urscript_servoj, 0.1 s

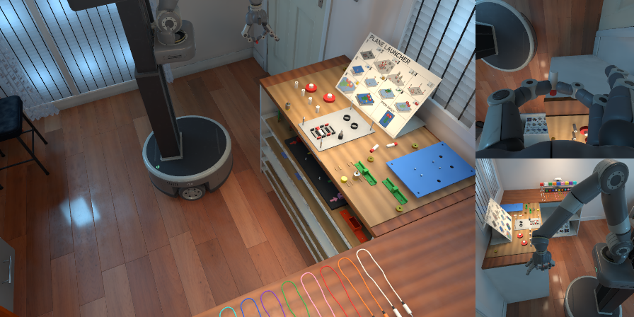R joints -3 20 7 122 -16 44 -7, 494 68 929, 0 0 -100, 99 14 0, 7, tips 0 -18 158, 30 100 174, 0 12 159, -30 110 169. Torso joints 758. Base. Camera 221 -1647 1955, 5 65 -76, 99 -13 -5
servoj([-0.0462, 0.3515, 0.1219, 2.1372, -0.2718, 0.7660, -0.1180])
rq_move(244)
set_thumb([0.000, -0.018, 0.158])
set_index([0.030, 0.100, 0.174])
set_middle([0.000, 0.012, 0.159])
set_ring([-0.030, 0.110, 0.169])
set_torso([0.758])
set_base([0.000, 0.000, 0.0000])

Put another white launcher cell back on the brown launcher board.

servoj([0.0465, 0.3776, 0.1330, 2.1253, -0.2708, 0.7418, -0.2941])
rq_move(255)
set_thumb([0.000, -0.016, 0.156])
set_middle([0.000, 0.008, 0.158])
set_ring([-0.030, 0.111, 0.168])
set_base([0.000, 0.000, 0.0004])
